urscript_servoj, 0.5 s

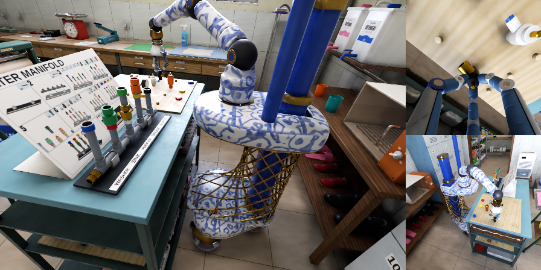R joints 48 60 19 56 -18 67 -46, 536 -389 873, -1 0 -100, 96 27 -1, 17, tips 0 -17 146, 15 9 147, -13 8 146. Torso joints 524. Base. Camera 99 754 1235, 9 -81 -58, -99 -16 6
servoj([0.8332, 1.0493, 0.3284, 0.9753, -0.3128, 1.1641, -0.8065])
rq_move(224)
set_thumb([0.000, -0.017, 0.146])
set_index([0.015, 0.009, 0.147])
set_middle([-0.013, 0.008, 0.146])
set_torso([0.524])
set_base([0.000, 0.000, 0.0000])

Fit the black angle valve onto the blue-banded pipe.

servoj([0.8323, 0.9945, 0.3330, 0.9977, -0.3021, 1.1960, -0.8012])
rq_move(251)
set_thumb([0.000, -0.003, 0.139])
set_index([-0.005, -0.003, 0.135])
set_middle([0.003, -0.002, 0.136])
set_base([0.000, 0.000, -0.0002])
